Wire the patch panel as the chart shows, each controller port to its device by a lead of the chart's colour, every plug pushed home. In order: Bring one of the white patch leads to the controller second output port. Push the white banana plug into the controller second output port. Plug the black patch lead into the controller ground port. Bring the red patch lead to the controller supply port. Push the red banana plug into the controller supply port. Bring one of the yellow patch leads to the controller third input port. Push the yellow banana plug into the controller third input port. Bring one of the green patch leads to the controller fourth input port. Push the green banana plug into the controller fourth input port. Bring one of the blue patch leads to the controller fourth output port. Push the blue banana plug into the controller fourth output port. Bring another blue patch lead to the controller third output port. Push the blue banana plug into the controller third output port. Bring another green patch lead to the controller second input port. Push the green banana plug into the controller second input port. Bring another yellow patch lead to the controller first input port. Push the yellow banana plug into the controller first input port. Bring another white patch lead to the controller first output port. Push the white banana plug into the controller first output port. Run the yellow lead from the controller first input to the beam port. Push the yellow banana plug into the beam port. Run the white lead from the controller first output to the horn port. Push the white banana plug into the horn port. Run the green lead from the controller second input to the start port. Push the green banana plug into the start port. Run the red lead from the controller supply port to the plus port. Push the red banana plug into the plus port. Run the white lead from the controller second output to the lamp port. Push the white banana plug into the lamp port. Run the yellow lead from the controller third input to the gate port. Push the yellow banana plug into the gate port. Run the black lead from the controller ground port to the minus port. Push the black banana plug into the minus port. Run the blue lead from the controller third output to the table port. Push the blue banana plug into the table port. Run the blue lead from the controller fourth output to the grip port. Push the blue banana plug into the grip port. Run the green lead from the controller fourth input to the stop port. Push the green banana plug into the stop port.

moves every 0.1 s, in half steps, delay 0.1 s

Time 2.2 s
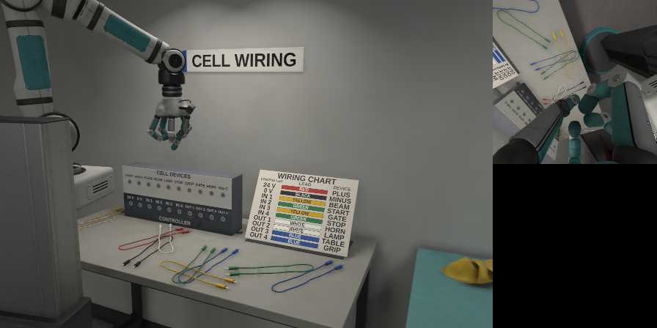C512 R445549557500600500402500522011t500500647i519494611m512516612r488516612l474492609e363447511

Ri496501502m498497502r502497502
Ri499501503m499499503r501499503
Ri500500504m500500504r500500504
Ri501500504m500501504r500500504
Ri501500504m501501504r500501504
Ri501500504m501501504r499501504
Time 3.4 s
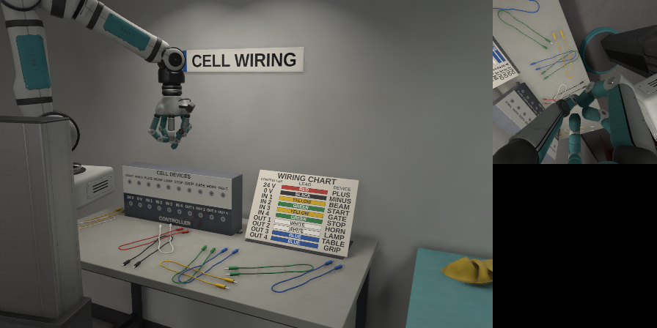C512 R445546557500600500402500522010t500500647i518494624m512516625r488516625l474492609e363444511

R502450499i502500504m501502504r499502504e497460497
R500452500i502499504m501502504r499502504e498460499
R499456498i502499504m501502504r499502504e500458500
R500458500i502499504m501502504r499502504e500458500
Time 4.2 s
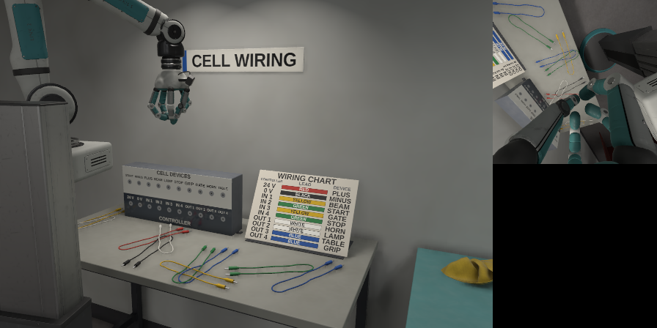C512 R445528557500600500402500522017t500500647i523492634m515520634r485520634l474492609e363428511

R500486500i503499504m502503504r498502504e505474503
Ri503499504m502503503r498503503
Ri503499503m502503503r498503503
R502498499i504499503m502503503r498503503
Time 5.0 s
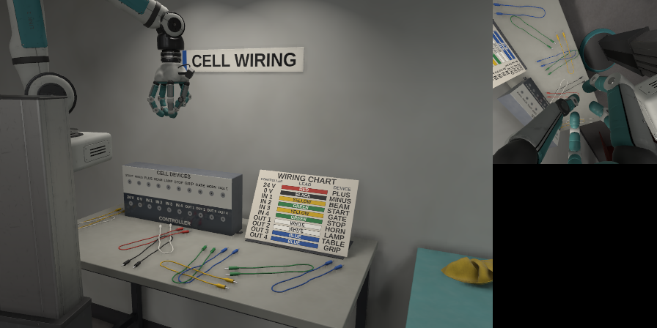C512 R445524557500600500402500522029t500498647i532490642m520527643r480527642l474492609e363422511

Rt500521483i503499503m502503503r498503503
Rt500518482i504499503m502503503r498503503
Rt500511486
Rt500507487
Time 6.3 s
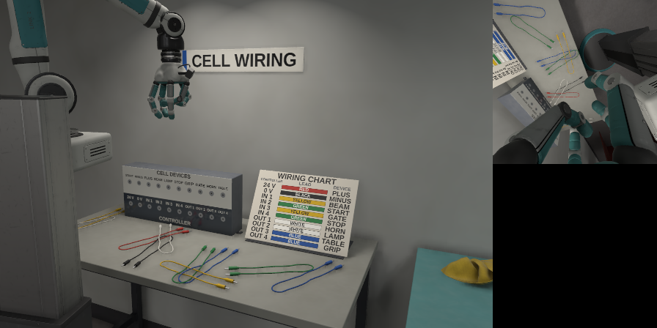C512 R445524557500600500402500522054t500527608i537488647m523532647r477531647l474492609e363422511

Rt500500494 B502502457
B503502447
Rt500500498 B503502445
B503502452
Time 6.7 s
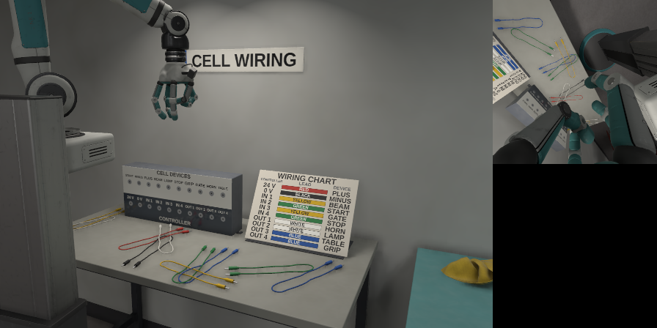C512 R451524549500600500405500533054t500528600i537488647m523532647r477531647l474492609e364422513

B502501467
hold
hold
hold
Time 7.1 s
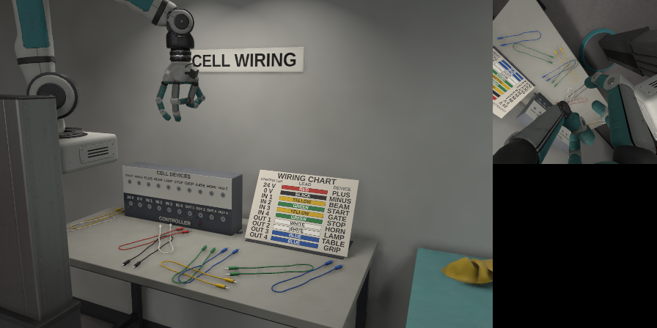C512 R455524542500600500409500542054t500528600i537488647m523532647r477531647l474492609e365422515

hold
hold
Ri494502501m495494501r504495501
Rm496495501
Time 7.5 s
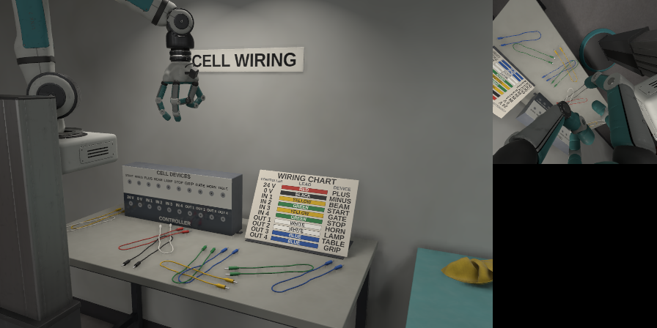C512 R455524541500600500409500542054t500528600i537488647m523532647r477531647l474492609e365422515

Ri494502501m492489495r504495501
Ri494502501m492489495r504495501
Ri494502501m492489495r504495501
Ri494502501m492489494r504495501
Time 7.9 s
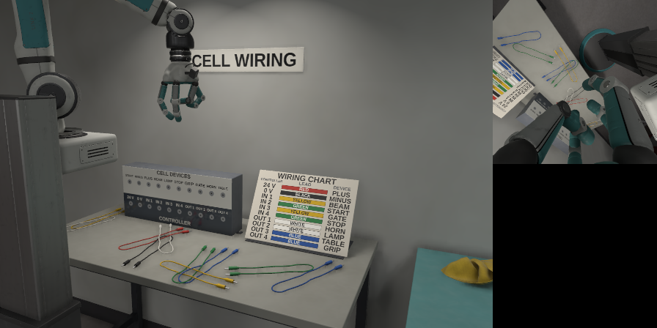C512 R455524541500600500409500542042t500528600i531490648m516522644r481526648l474492609e365422515

Ri494502501m493490493r504495501
Ri493502500m493490493r504494500
Ri492502499m494491493r505493499
Ri490503498m494492494r506492497
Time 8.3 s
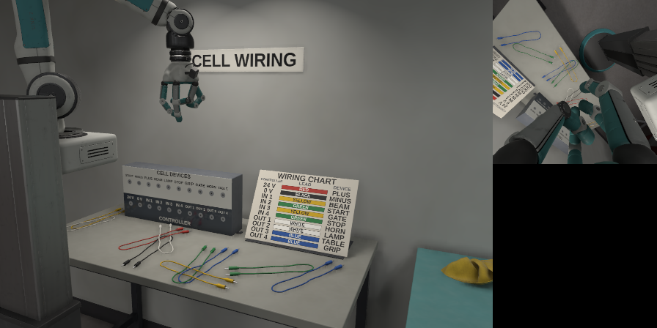C512 R455524541500600500409500542028t500528600i524492650m507510637r485521650l474492609e365422515

Ri492503497m494492495r505493497
Ri494502498m495493495r503495498
Rm495493495
Rm495493494
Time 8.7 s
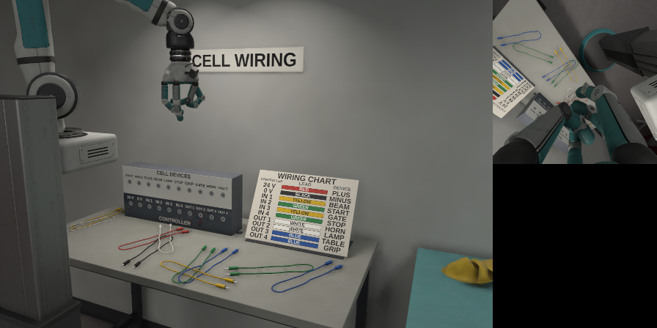C512 R455524541500600500409500542014t500528600i515495647m501501631r491513647l474492609e365422515

Rm495493494
Rm495494494
Rm495494494
Rm496494494
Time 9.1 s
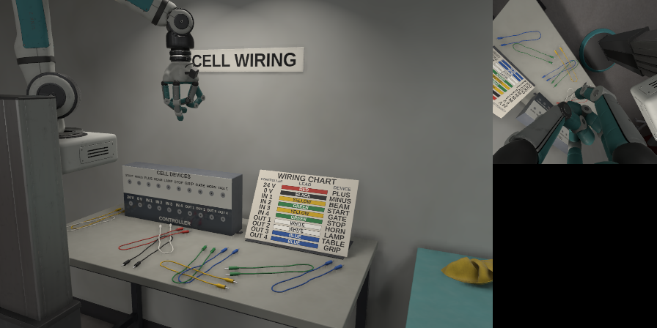C512 R455524541500600500409500542018t500528600i513496647m495493625r491511646l474492609e365422515

Rm497495495
hold
R501506510
R501518529
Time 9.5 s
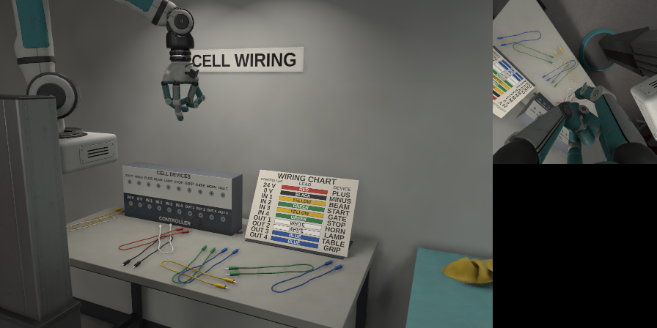C512 R455525542500600500409500542020t500528599i513496647m493490623r491511646l474492609e365422515

R500532554502494499500
R499546580506484498500
R498558595511478495500
R494566602514478491500
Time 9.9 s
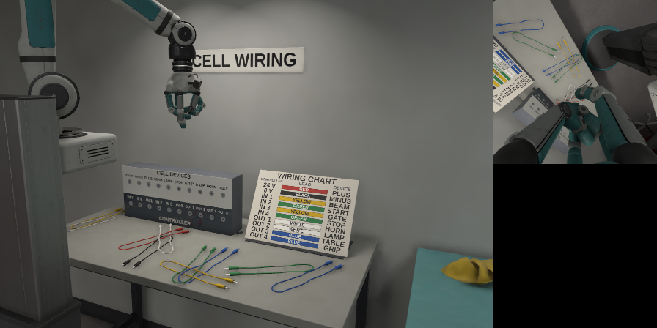C512 R454533555501600502406500535020t500528599i513496647m493490622r491511646l474492609e371422516

R488570604517478488500
R485572601519480486500
R480576598519482486500
R477580595519484486500
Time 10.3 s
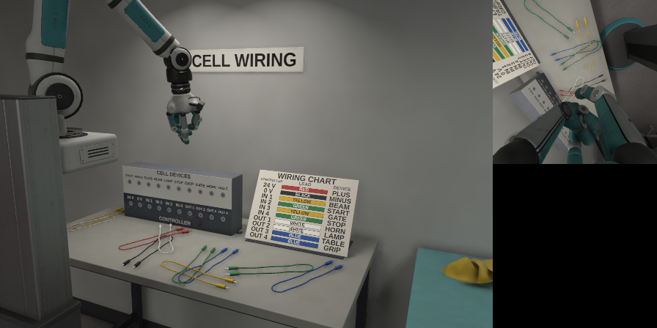C512 R452548578508599514402505520020t500528599i513496647m493490623r491511646l474492609e382422522

R473584590516484485500
R470584587516486483500
R465586584514486483500
R462590581512484484500
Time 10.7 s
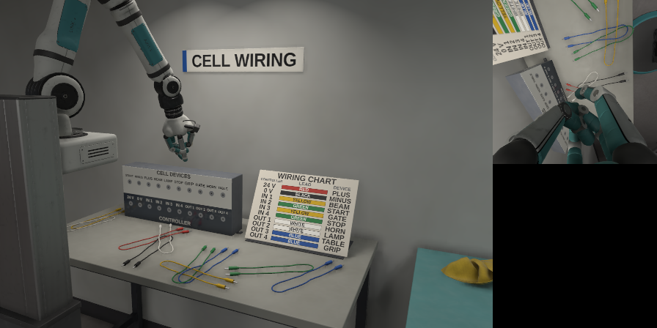C512 R446567598517595525402515510020t500528599i513496647m493490623r491511646l474492609e393425535

R461588577511484482500
R458580569509486481500
R455574564507486483500
R453576558505486484500
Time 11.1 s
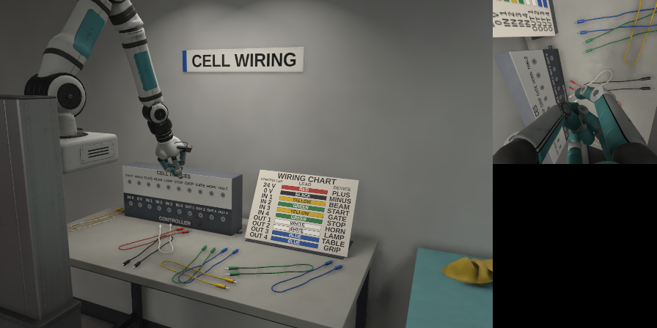C512 R438586615526591533404527500020t500528599i513496647m493490622r491511646l474492609e401434556

R449580547504484484500
R446582535502484485500
R444580523500484487500
R446572514500486492500
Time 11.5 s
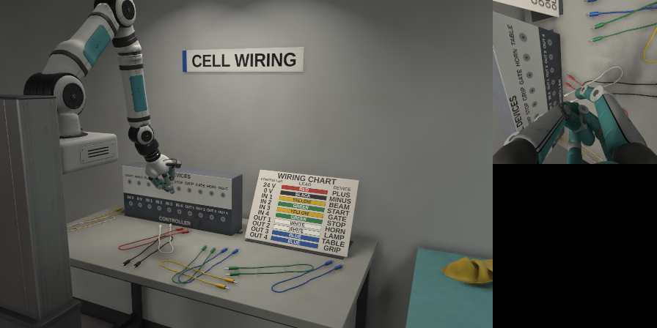C512 R427604625532587537408538490020t500528599i513496647m493490623r491511646l474492609e400448577

R454558508499492496500
R465544502499496498500
R479528500
hold
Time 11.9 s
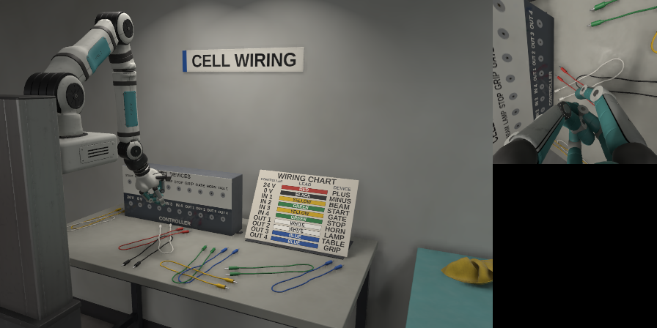C512 R418616627532587538410541484021t500528600i513496647m493489622r491511646l474492609e395460588

hold
hold
hold
R499498498
hold
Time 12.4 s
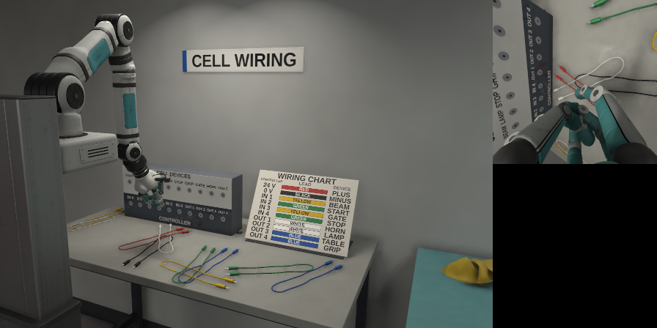C512 R417617627532587538410540484020t500528599i513496647m493490622r491511646l474492609e394461590

hold
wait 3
R503498495
hold
hold
